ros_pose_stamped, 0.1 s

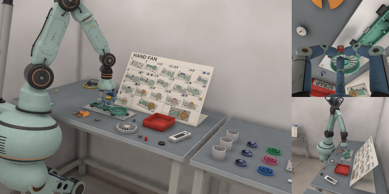R 260 -180 54, -1 -2 -100, 100 5 -1, 15, tips 0 -16 132, 14 8 133, -12 7 131. Base. Camera -1092 -1137 646, 84 44 -30, 49 -87 9
pose: {position: {x: 0.2601, y: -0.1801, z: 0.0543}, orientation: {x: 0.688, y: 0.726, z: -0.011, w: 0.004}}
gripper: {position: 0.0149}
thumb: {thumb_x: 0.0000, thumb_y: -0.0158, thumb_z: 0.1322}
index: {index_x: 0.0143, index_y: 0.0078, index_z: 0.1326}
middle: {middle_x: -0.0123, middle_y: 0.0074, middle_z: 0.1315}
base: {forward: 0.0000, left: 0.0000, turn_left: 0.000}

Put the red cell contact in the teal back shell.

pose: {position: {x: 0.2759, y: -0.1737, z: 0.0543}, orientation: {x: 0.743, y: 0.670, z: -0.012, w: 0.003}}
gripper: {position: 0.0120}
thumb: {thumb_x: 0.0000, thumb_y: -0.0138, thumb_z: 0.1311}
index: {index_x: 0.0127, index_y: 0.0053, index_z: 0.1312}
middle: {middle_x: -0.0124, middle_y: 0.0075, middle_z: 0.1314}
base: {forward: 0.0001, left: 0.0001, turn_left: 0.000}
